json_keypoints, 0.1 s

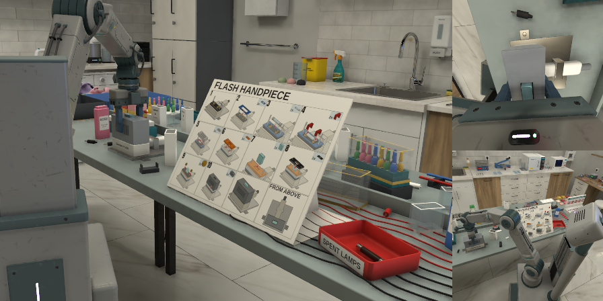R 525 -253 87, -1 0 -100, 35 -94 0, 56. Base. Camera -893 -51 384, 91 -34 -25, -34 -94 2
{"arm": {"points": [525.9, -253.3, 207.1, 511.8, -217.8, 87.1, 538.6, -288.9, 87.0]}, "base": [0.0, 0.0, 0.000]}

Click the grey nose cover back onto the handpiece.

{"arm": {"points": [525.6, -254.4, 208.9, 507.6, -206.7, 89.4, 542.9, -300.2, 88.5]}}
